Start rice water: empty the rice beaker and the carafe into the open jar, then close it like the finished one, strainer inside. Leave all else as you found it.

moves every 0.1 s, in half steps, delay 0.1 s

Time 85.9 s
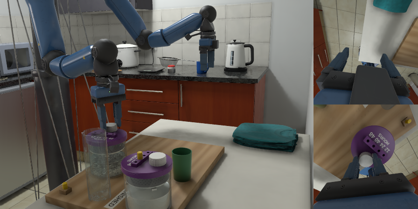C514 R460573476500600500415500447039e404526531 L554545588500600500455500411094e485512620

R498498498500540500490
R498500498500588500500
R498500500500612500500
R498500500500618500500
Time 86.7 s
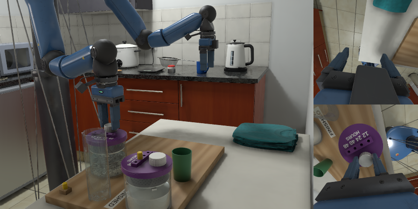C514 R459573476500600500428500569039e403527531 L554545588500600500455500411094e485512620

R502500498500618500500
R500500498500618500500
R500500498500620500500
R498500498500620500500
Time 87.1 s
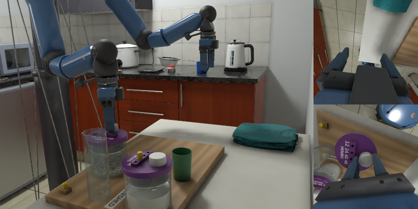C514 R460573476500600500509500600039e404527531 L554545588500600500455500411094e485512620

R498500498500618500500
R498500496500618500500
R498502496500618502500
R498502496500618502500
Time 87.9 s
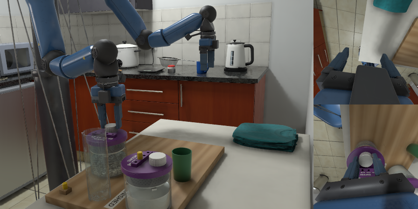C514 R460573476501600500595499470039e404527531 L554545588500600500455500411094e485512620

R494506497500618502500
R494506497500618502500
R494506497500618502500
R494506497498618502500
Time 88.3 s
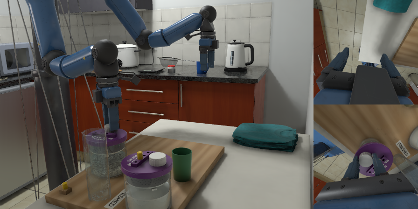C514 R460573476501600501537500407039e404526531 L554545588500600500455500411094e485512620

R494506497498606502500
R494506497500588502500
R494506499500568502500
R495506505502550500500
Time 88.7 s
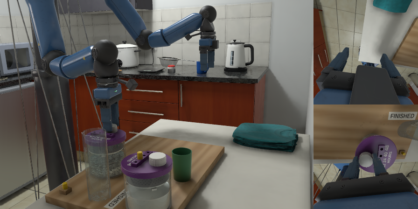C514 R460573475500600499465499406039e404526531 L554545588500600500455500411094e485512620

R497506506502530500500
hold
hold
hold
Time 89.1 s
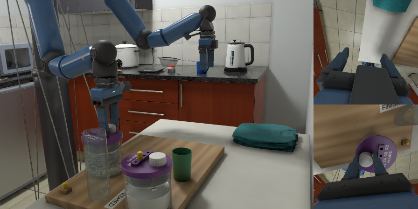C514 R459573475500600499448499415039e404526531 L554545588500600500455500411094e485512620

hold
R498502502502500498500
R496500502502500498510
R496500502502500500500
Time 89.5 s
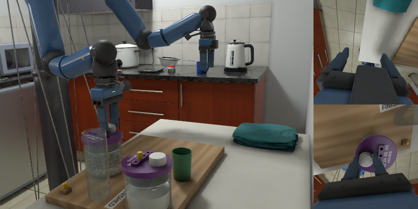C514 R459573475500600499448499415039e403527531 L554545588500600500455500411094e485512620

hold
hold
R500498502500494500500
R500498500500468500500
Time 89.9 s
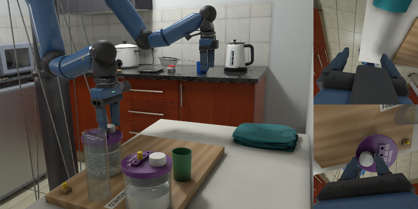C514 R459573475500600500448500415049e403527531 L554545588500600500455500411094e485512620

R500500498500438500500
R500500498500426500500
R500500500500430500500
R500498502500456500500
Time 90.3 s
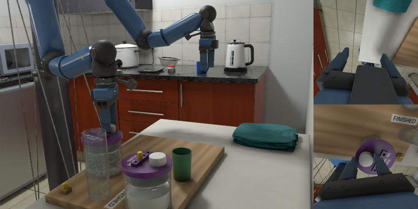C514 R459573475500600500490500401049e403527531 L554545588500600500455500411094e485512620

R498500502500484500500
R498500500
R500500500500500500460
R500500500500500500460
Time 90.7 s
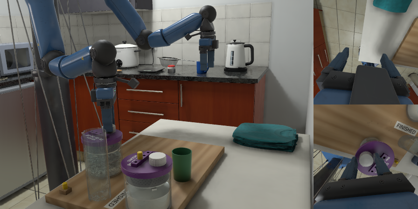C514 R458573475500600500503500400049e403527532 L554545588500600500455500411094e485512620

R500500500500500500460
R500498500500500500460
R498498502500500500490
R498498502500502500490
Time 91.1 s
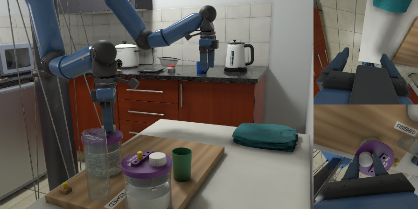C514 R459573475500600500503500400039e403527531 L554545588500600500455500411094e485512620

R498500502500502500490
R500504502
R500510502
R500514502500506500500
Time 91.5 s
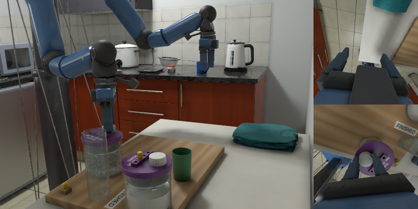C514 R459573475500600500503500400039e403527531 L554545588500600500455500411094e485512620

R498518502500512500500
R498518502500520500500
R498518502502528500500
R498518502502530500500
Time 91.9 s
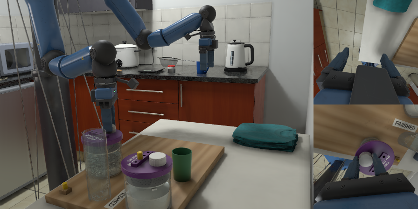C514 R459573475500600499493499400039e403526531 L554545588500600500455500411094e485512620

R498518502502528500500
R498518502502518500500
hold
hold
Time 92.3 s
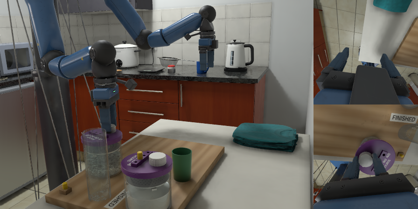C514 R459573475501600499479500402039e403527531 L554545588500600500455500411094e485512620

R498520502502506502500
R498524502502508502500
R498526502502516502500
R498526502502526500500
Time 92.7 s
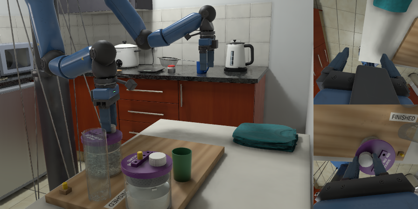C514 R459573475500600499476499403039e403526531 L554545588500600500455500411094e485512620

R498524502502530500500
R498524500502528502500
R498524500502518502500
hold
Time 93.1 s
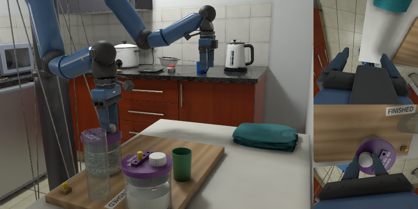C514 R459574475501600499461500408039e403527531 L554545589500600500455500411094e485512620

hold
R498514500502500502500
R498508500502492502500
R498502500500488502500
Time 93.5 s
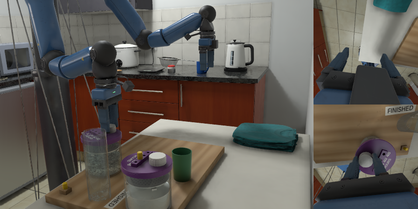C514 R459574475500600500461500408039e403527531 L554545588500600500455500411094e485512620

R498496500500486500500
R498496500500480500500
R498496500500470500500
R500496500500466500500
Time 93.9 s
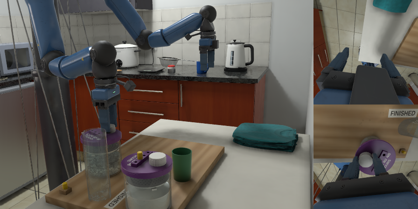C514 R458574475500600500473500404039e403527532 L554545588500600500455500411094e486512620

R502496500500466500500
R502496500500478500500
hold
hold
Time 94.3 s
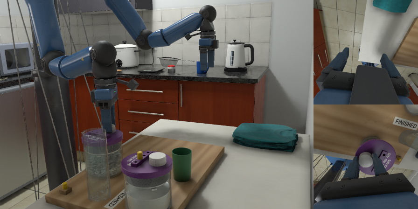C514 R458574475500600500492500400039e403527531 L554545588500600500455500411094e485512620

R500496502500500498510
hold
hold
hold
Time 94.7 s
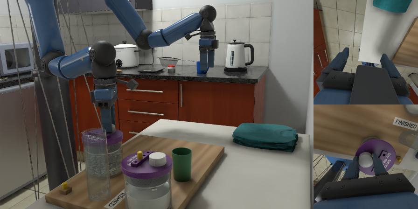C514 R459574475500600500493500400046e403527532 L554545588500600500455500411094e485512620

R498498500
R498488500
R498476498500502500483
R488468487498508498500
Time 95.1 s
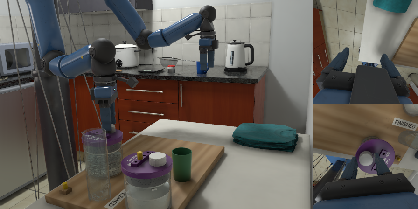C514 R458571475500600500492500400049e403527531 L554545588500600500455500411094e485512620

R473466475495516495500
R461478462495526491500
R452492455493532489500
R450498452490532487500
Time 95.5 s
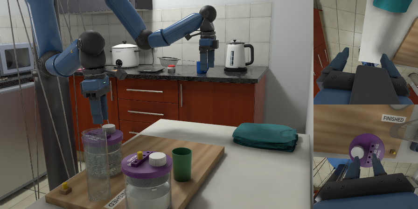C514 R452566469506600497477498403032e401527531 L554545588500600500455500411094e485512620

R452500449492532487500
R452500449492534487500
R452500451490534487500
R452504455491532489500
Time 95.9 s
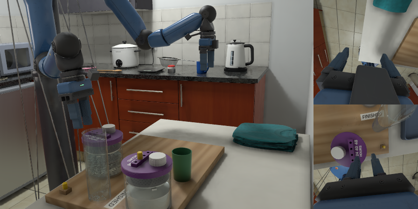C514 R441566457514598488453496412032e397528533 L554545588500600500455500411094e485512620

R457512457493532489500
R463524462492534487500
R468536468492534487500
R475548473492532487500
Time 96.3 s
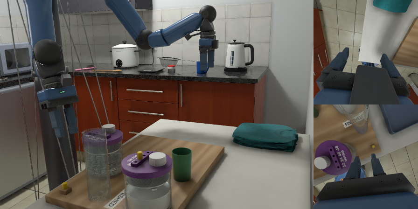C514 R432570449519596478432497427032e394528534 L554545588500600500455500411094e485512620

R479556478491532489500
R487562479493528491500
R494562481495520493500
R500548484496512497500
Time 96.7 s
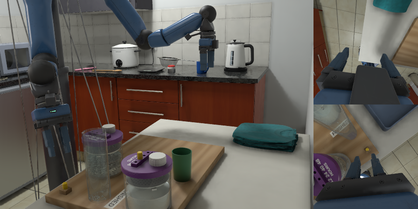C514 R429582443521593469418500443032e392528538 L554545588500600500455500411094e485512620

R503530490498504498500
R503514496
hold
hold
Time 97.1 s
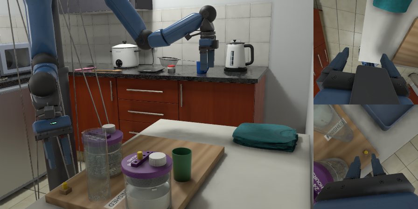C514 R429588441521592467416500446032e392528537 L554545588500600500455500411094e485512620

hold
hold
hold
R502508498
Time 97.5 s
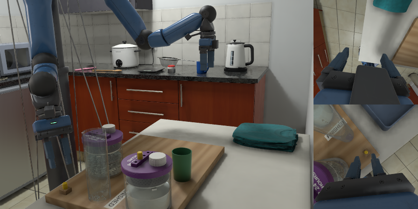C514 R429588442521592467416500446032e392528537 L554545588500600500455500411094e485512620

R503516494
R505528489
R506536487
R508538487
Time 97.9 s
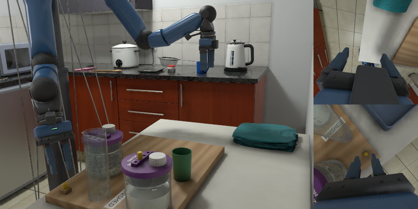C514 R430593440521592467416500446032e393528535 L554545588500600500455500411094e485512620

R506534487500500500492
R505526489
R503520494
hold
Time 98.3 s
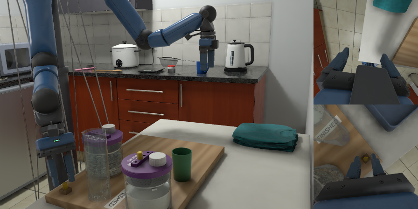C514 R431600437521592467416500446032e394527531 L554545588500600500455500411094e485512620

R502502500
hold
R500498500500500500476
hold
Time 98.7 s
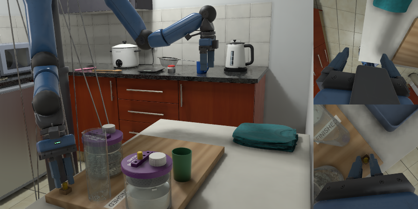C514 R432601437521592467416500446017e395527530 L554545588500600500455500411094e485512620

R498500500
hold
hold
hold
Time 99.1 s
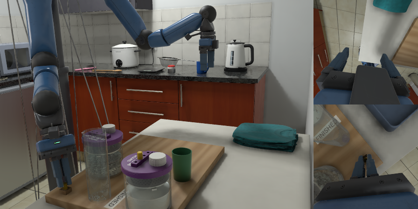C514 R432601437521592467416500446011e394527530 L554545588500600500455500411094e485512620

R500488500
R500474502
R502454504500492500500
R507440507500482500500
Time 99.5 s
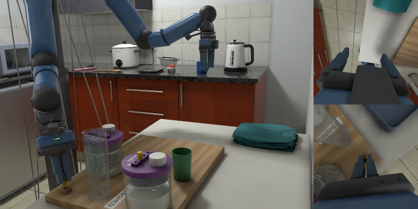C514 R432597437521592468416500445011e394527531 L554545588500600500455500411094e485512620

R511442511500474500500
R514450514500466500500
R512452515500464500500
R512452515500464500500
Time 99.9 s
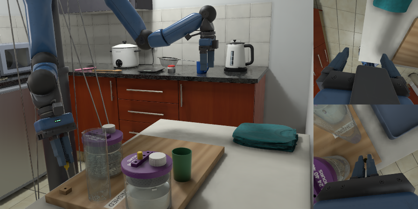C514 R434585440528592472430500429011e394528532 L554545588500600500455500411094e485512620

R514454514500464500500
R514454514502464500500
R512452517502464500500
R512452517500464500500
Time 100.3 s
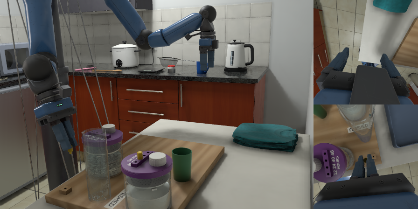C514 R437574443534592481452500412011e394527531 L554545588500600500455500411094e485512620

R514456516500464500500
R517460520500464500500
R521472526502464500500
R526484531502464500500
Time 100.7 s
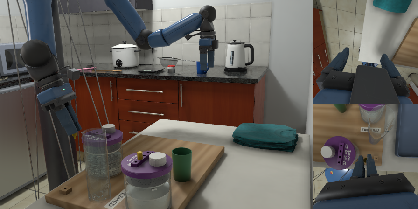C514 R440565447538592491478499402011e395527528 L554545588500600500455500411094e485512620

R529492539500464500500
R531498543500464500500
R533500542500464500500
R531500541500466500500
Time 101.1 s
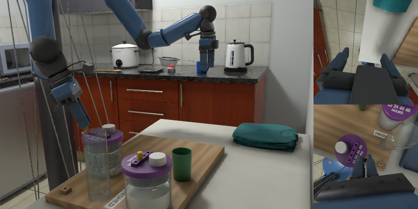C514 R447564456539592502505500400011e396527527 L554545588500600500455500411094e485512620

R526500533502472500500
R519500524502478500500
R509498511500488500500
R502500504
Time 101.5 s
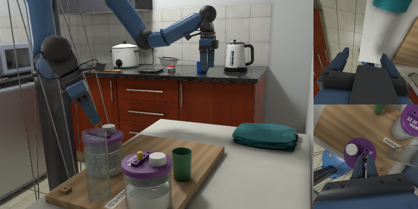C514 R452564462537592510525500403011e398527527 L554545588500600500455500411094e485512620

hold
hold
hold
hold
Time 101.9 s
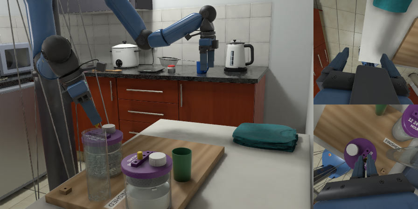C514 R452564462537592510525500403011e398527527 L554545588500600500455500411094e485512620

R505504505
R510508513500500498500
R512516515
R509520511
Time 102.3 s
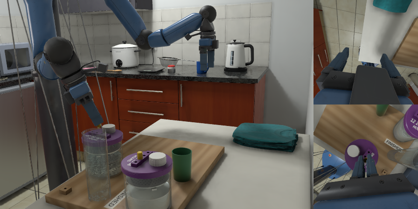C514 R454565464538592510525500403011e397527528 L554545588500600500455500411094e485512620

R505520507
R502516502
R500514500
R500514500
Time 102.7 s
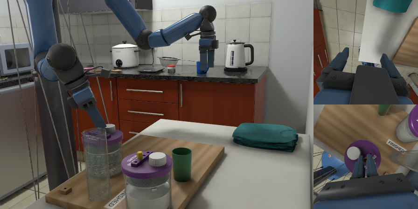C514 R455569465538592510525500403011e397527530 L554545588500600500455500411094e485512620

R498512500
R498510500
hold
R500502500
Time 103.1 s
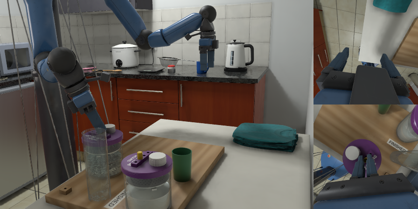C514 R455572465538592510525500403011e397527530 L554545588500600500455500411094e485512620

hold
hold
R500502500500500500510
hold
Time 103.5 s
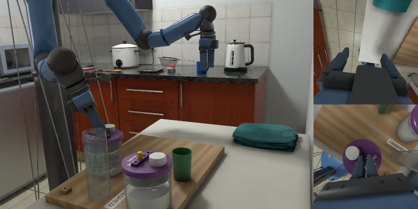C514 R455572465538592510525500403011e397527530 L554545588500600500455500411094e485512620

hold
hold
hold
hold
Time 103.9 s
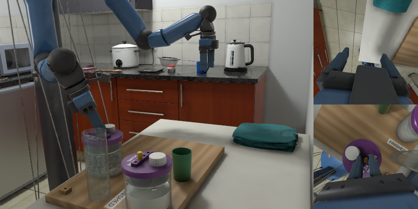C514 R455572465538592510525500403021e397527530 L554545588500600500455500411094e485512620

R500494500
R500482500
R491470505500500500538
R475460511502500498500
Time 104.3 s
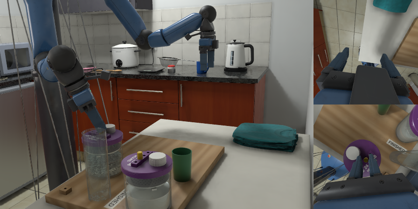C514 R455569465538592510525500403021e397527530 L554545588500600500455500411094e485512620

R454464522502500496500
R429478533501500494500
R414490539501500492500
R410492541501500492500
